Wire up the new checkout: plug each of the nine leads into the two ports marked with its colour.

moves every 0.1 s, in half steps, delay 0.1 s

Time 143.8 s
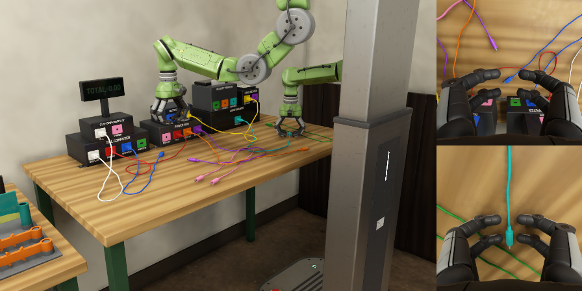C518 R574622642500600500402500519021t519482630i518518630m482519630r482482630e631536596 L456585573500600500425500434026t518521631i518479631m482479631r482521631e527536546

R502502500t500508497i500489495m500488495r500511495
Rt500512493i500483490m500480487r500520487
Rt500522484i500471475m500469473r500531473
R502500500t499522484i500471475m500466470r500535469
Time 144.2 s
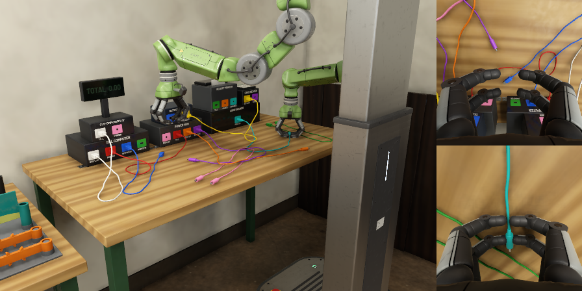C518 R574623642500600500402500519000t519491626i518506624m482511627r482488627e631536596 L456585573500600500425500434026t518521631i518479631m482479631r482521631e527536546

Ri500471476m500466470r500535470
R502494500t500522484i500470475m500465470r500536470
R502488500t499523482i500468472m500463468r500538467
R502480498t499523481i500467471m500462466r500538466
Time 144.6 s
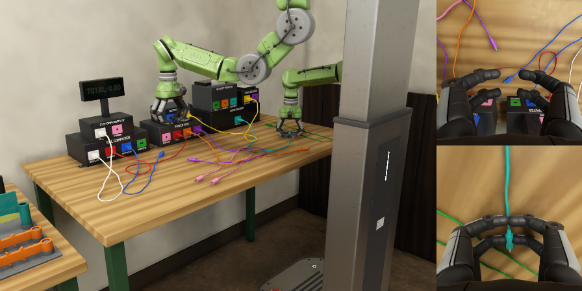C518 R574623642500600500402500519000t519494626i518506625m482510627r482489628e631536596 L456585573500600500425500434026t518521631i518479631m482479631r482521631e527536546

R502474498t499524479i500466469m500462464r500539464
R502468500t499525478i500466467m500461462r500540462
R502468500t499526475i500465464m500461461r500540460
R502480500m500460460r500540460
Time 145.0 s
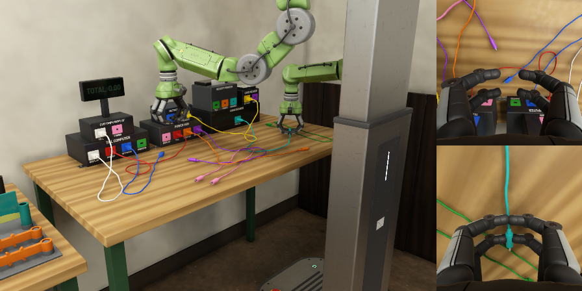C518 R574617642500600500402500519000t519494630i518505628m482510630r482489630e632534595 L456585573500600500425500434026t518521631i518479631m482479631r482521631e527536546

Rt499526474r500541459
Ri500464463
hold
Ri500464462
Rm500460459
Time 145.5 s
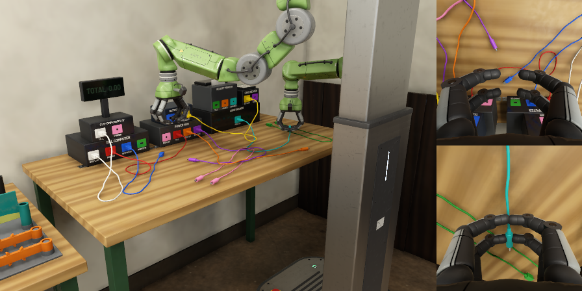C518 R574615642500600500402500519000t519495631i518505629m482510630r482489630e632534595 L456585573500600500425500434026t518521631i518479631m482479631r482521631e527536546

R498494500500498500500
R489478504500496500500
R474460511500490500500
R455444519500474500500
R440438526500460500500
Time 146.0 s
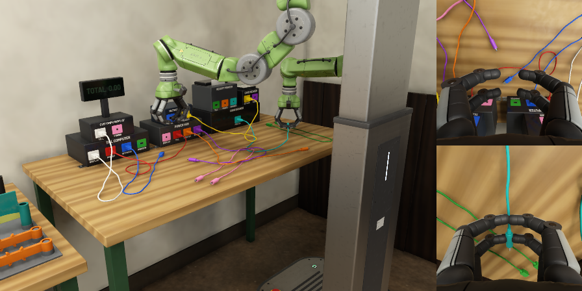C518 R571611644500600500401500515000t519495631i518505629m482510630r482489630e630533596 L456585573500600500425500434026t518521631i518479631m482479631r482521631e527536546

R431438532500452500500
R425444533500448500500
R422450536500446500500
R420456538500446500500
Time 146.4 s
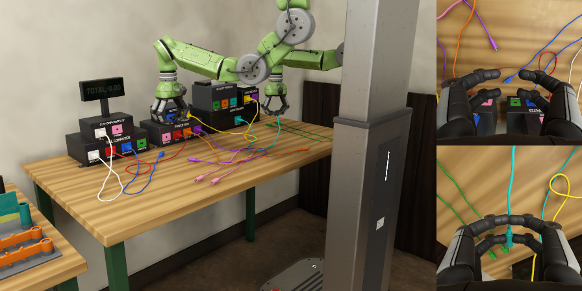C518 R556598650500600500402500482000t519495630i518505629m482510630r482489630e619532605 L456585573500600500425500434026t518521631i518479631m482479631r482521631e527536546

R419464543500446500500
R420476547500450500500
R428488547500460500500
R441500542500472502500
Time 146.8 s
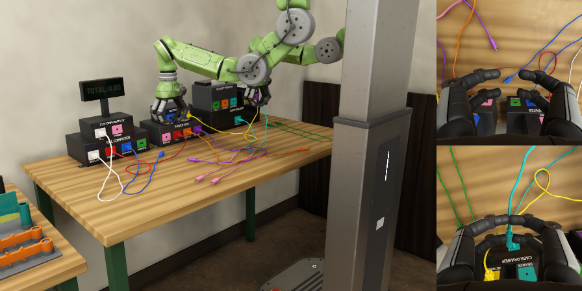C518 R539591659500600500416500445000t519495630i518505629m482510630r482489630e603529616 L456585573500600500425500434026t518521631i518479631m482479631r482521631e527536546

R458506533500486502500
R474504522
R490502510
R500500502500500502500
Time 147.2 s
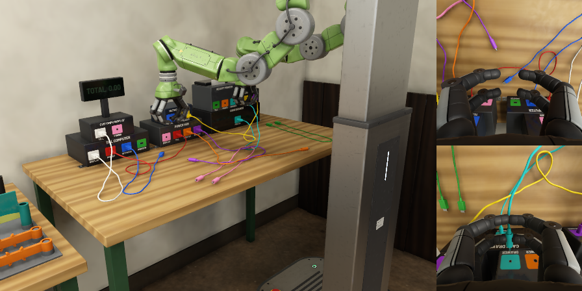C518 R528592666501600499424500435000t519495630i518505629m482510630r482489630e592526623 L456586573500600500425500434026t518521631i518479631m482479631r482521631e527536546

hold
hold
hold
hold
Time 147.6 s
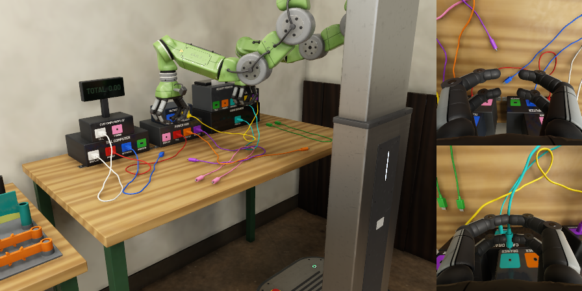C518 R528592667500600500424500435000t519495630i518505629m482510630r482489630e592526624 L456585573500600500425500434026t518521631i518479631m482479631r482521631e527536546

R496498509
R487498517
R485498519
R489498516
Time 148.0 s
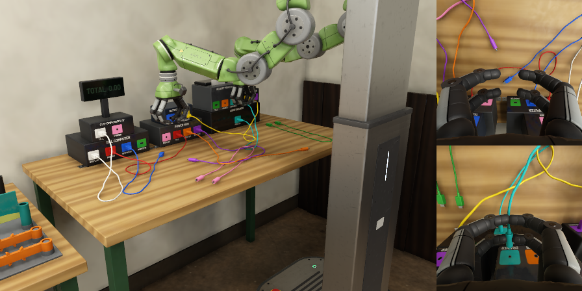C518 R526592669500600499424500435000t519495630i518505629m482510630r482489630e590525625 L456585573500600500425500434026t518521631i518479631m482479631r482521631e527536546

R492498512
R495498507502498500500
R497498507
R497498505
